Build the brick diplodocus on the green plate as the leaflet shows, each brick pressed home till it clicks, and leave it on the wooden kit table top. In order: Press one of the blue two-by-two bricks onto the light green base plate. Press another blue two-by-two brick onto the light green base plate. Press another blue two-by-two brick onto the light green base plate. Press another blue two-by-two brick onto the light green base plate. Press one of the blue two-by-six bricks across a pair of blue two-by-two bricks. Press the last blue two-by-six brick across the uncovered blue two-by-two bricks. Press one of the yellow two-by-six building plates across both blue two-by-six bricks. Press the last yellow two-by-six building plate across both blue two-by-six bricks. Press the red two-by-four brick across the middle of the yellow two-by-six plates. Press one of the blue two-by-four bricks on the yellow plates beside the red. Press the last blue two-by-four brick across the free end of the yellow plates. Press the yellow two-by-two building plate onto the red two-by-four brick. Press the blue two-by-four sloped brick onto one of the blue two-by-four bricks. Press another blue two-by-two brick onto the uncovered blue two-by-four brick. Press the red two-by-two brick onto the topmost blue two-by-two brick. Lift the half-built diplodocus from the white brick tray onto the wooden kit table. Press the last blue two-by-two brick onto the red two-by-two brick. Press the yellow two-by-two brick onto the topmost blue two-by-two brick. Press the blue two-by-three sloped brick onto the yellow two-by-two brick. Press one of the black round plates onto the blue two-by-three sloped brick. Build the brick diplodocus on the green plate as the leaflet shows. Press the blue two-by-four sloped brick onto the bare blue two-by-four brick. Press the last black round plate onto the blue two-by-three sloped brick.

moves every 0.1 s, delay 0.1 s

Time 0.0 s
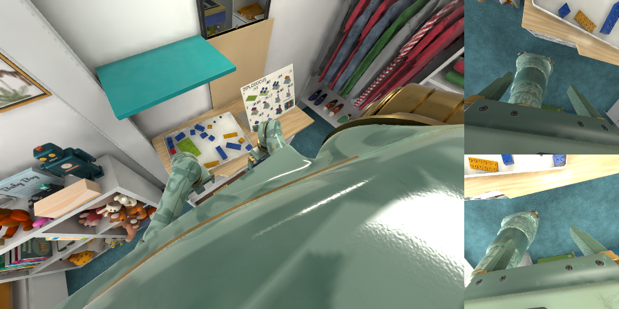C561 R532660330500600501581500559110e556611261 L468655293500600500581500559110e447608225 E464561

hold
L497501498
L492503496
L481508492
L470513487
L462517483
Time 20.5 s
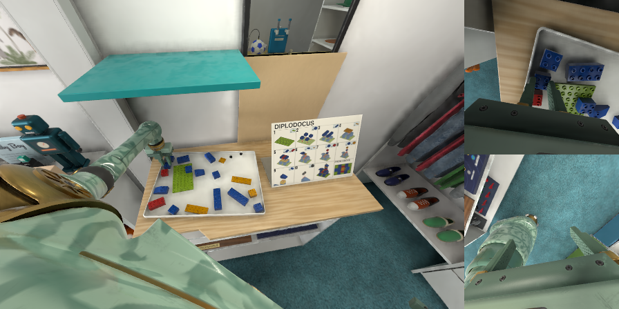C547 R598664232501600501586500448110e543614184 L415655376500600500600500508024e407587306 E531547

L501485498
L506477494500498500500
L516474487500495500500
L524482481500493500500
L529495476499491500500
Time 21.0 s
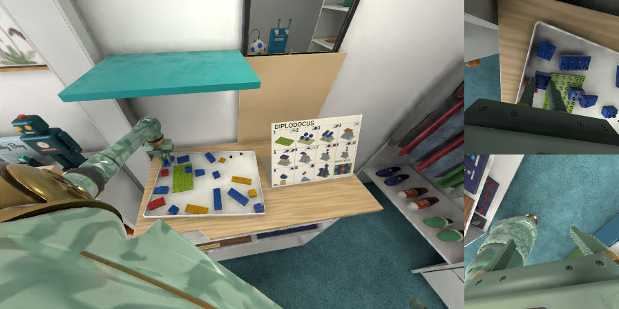C547 R598664232501600501586500448110e543614184 L421646372499600501599500514024e402586302 E531547

L526507479499492500500
L517513486499495499500e505511491
L508513494500498499500
L503510498
L501506499
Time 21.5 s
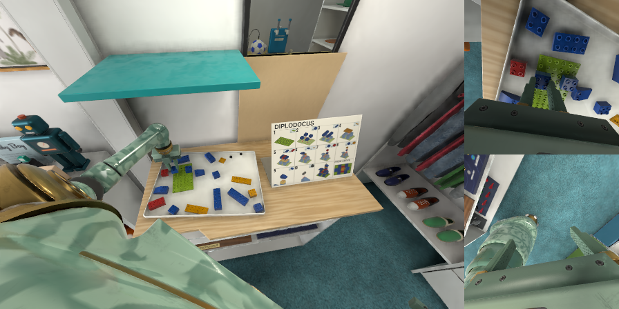C547 R598664232501600501586500448110e543614184 L429651365500600500597500522024e403590298 E531547

L500503500
hold
L500500500
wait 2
L500501500
L500502500
L500503500
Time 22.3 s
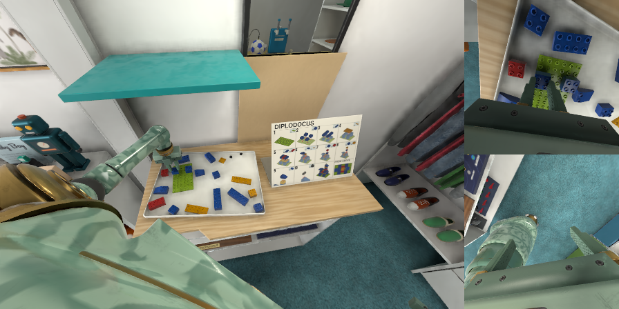C547 R598664232501600501586500448110e543614184 L429652365500600500598500522024e403590298 E531547

L500504499
L500507499
L500509499
L500509499
hold
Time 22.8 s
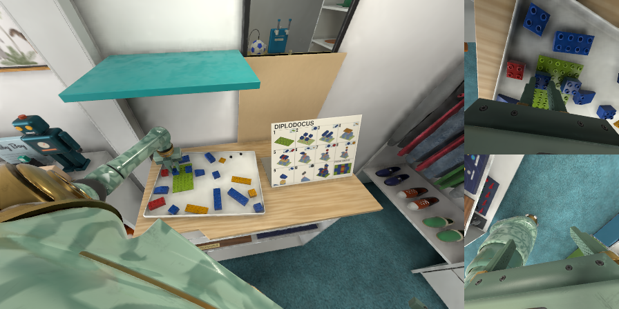C547 R598664232501600501586500448110e542614184 L429654366500600501598500522024e404591299 E531547

hold
L500503499
L500499499500499500510
L500498499500500500509
L501498500500500500500
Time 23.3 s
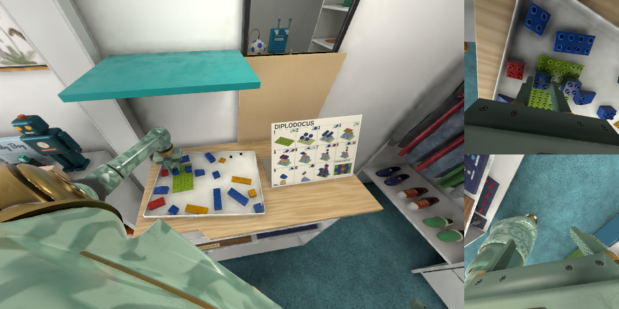C547 R598664232501600501586500448110e543614184 L429653365500600501597500523034e404591298 E531547

hold
L501498500
L504489499
L511480499500498500500
L527480500500496500500
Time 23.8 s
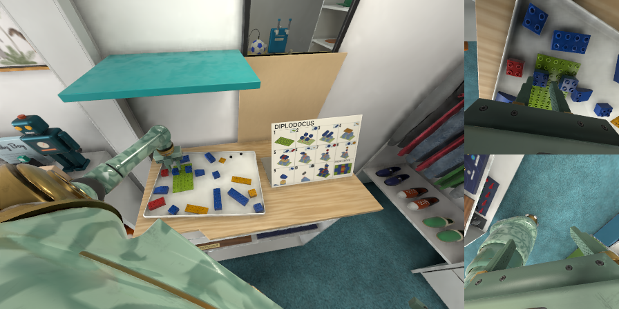C547 R598664232501600501586500448110e543614184 L432649365500600501597500524033e403590299 E531547

L542486501499495500500
L552495501499494500500e528511515
L554501501500493500507e534515513
L554507499500493500500e536515510
L553508497500493500500e536513508
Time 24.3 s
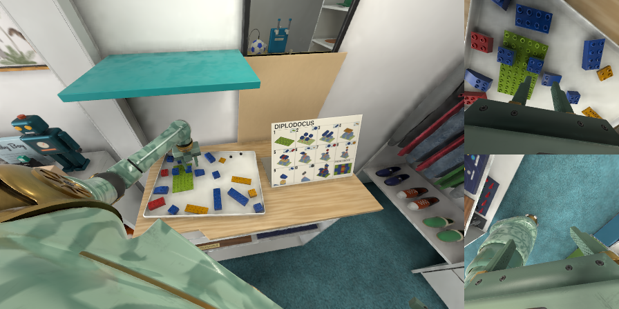C547 R598664232501600501586500448110e543614184 L456647366499600500594501534040e417594306 E531547

L552510493500493499500
L548510491500494499500
L537509490500495500500
L526507491500497500500
L513504495
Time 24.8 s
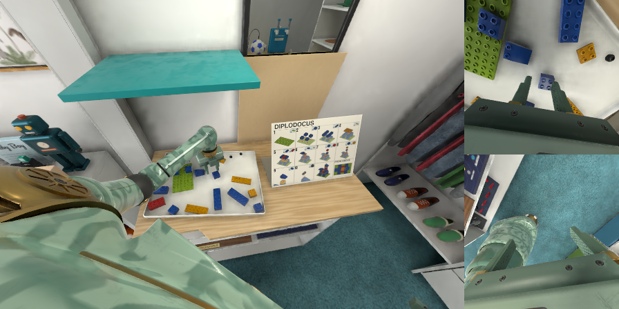C547 R598664232501600501586500448110e542614184 L477652362499600500590501543040e430599307 E531547

hold
hold
L500500499
hold
hold
L501503501
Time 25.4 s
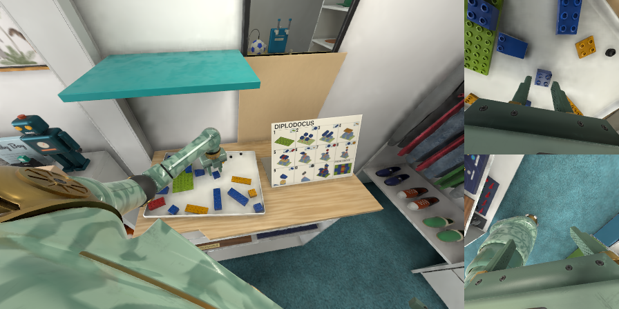C547 R598664232501600501586500448110e543614184 L479652361500600500590500544040e432600307 E531547

L501506502
L501508501
L500509500
L500508499
L500505500
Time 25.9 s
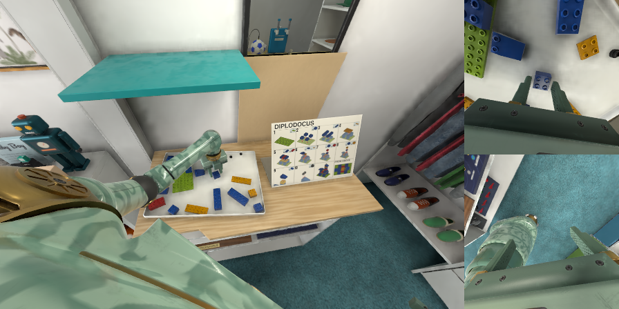C547 R598664232501600501586500448110e543614184 L480656362500600500590500543040e433600307 E531547

L500502500
hold
L500500500
L500500500500499500460
hold
hold
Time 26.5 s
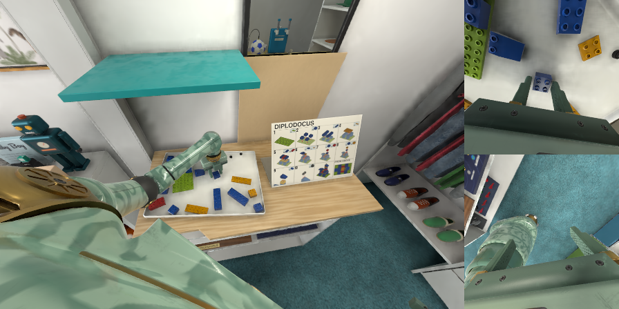C547 R598664232501600501586500448110e543614184 L480657362500600500590500544031e434600307 E531547

hold
L494497498500502500500
L484492496500504500500
L471490492500506500500
L458491489500508500500
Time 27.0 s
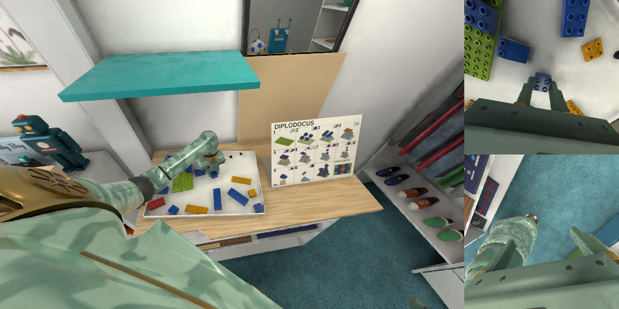C547 R598664232500600501586500448110e543614184 L474655360500600500592500540030e427600305 E531547

L450492487500510500500
L448493487500510500500
L455496488500509500500e463488483
L466499491500507500500e475492486
L479501494500505501500
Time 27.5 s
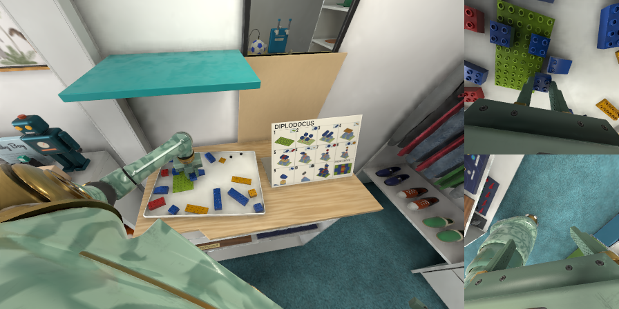C547 R598664232501600501586500448110e543614184 L451652354500600501597499524030e407594297 E531547

L491503498
L498504500
L500504500
hold
hold
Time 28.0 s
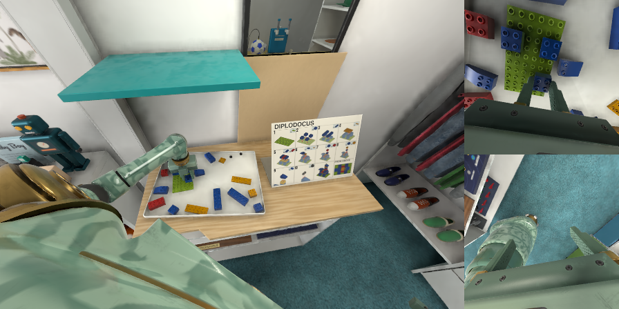C547 R598664232501600501586500448110e543614184 L448654353500600501597500522030e406594295 E531547

hold
L501501499
hold
L500501499500499500500
L500501500
L500503500
